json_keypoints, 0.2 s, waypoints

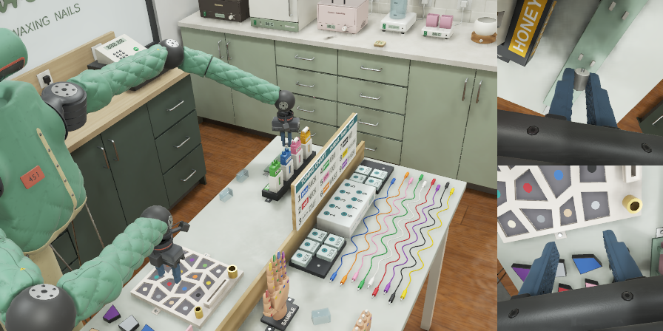R 514 -21 149, 0 0 -100, 98 -21 0, 50. L 617 886 48, 0 0 -100, -100 -7 0, 15. Base. Camera 1163 -902 1246, -31 76 -57, 94 32 -9
{"right": {"points": [513.8, -20.6, 268.7, 479.2, -13.7, 148.7, 548.0, -28.6, 148.7]}, "left": {"points": [616.8, 886.4, 168.5, 599.5, 885.0, 48.5, 634.1, 887.5, 48.5]}, "base": [0.0, 0.0, 0.000]}

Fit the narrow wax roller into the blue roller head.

{"right": {"points": [513.7, -20.9, 268.8, 479.0, -13.9, 148.8, 547.9, -28.8, 148.7]}, "left": {"points": [618.8, 874.2, 213.3, 604.0, 873.3, 93.3, 633.4, 874.8, 93.2]}}
